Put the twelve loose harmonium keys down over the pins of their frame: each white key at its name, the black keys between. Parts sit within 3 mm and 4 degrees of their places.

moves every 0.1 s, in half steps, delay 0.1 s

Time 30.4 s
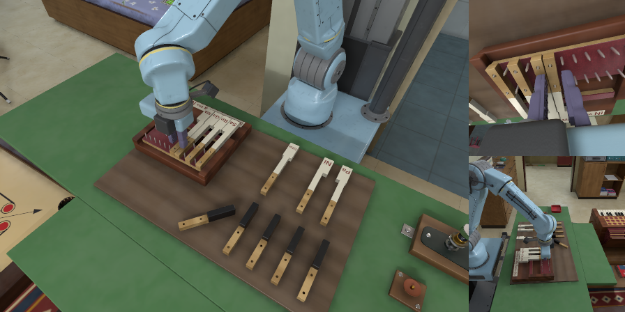C550 R474617360501600500415501552018e529522401

R512470496
R524490489
R545500479
R568500470
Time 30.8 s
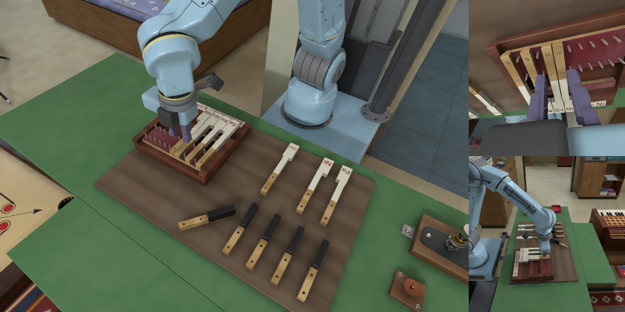C550 R477612359501600500415500552024e532521403

R587500462
R598500457
R601500456
R601500456
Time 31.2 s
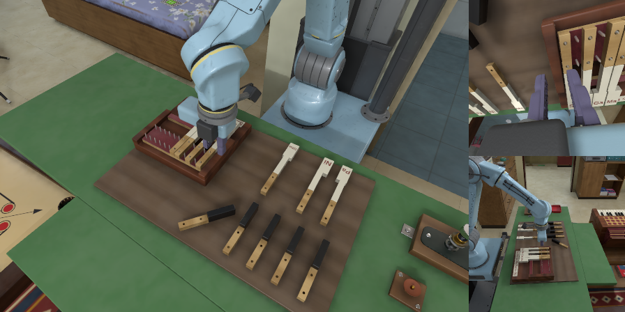C550 R497612350500600500415500552024e540518403

R602500455
R599500455
R602504455
R602510455
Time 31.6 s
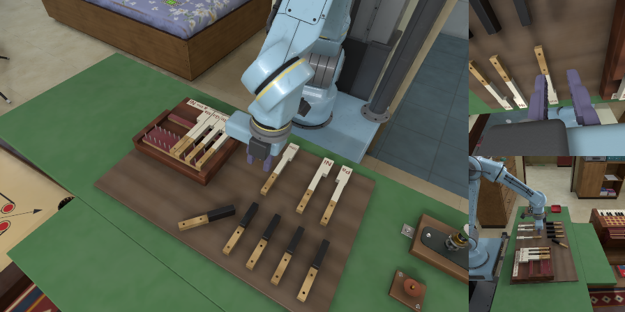C550 R519612340500600500415500552024e547517403

R599518455
R594524459e531510468
R585530462
R571528468
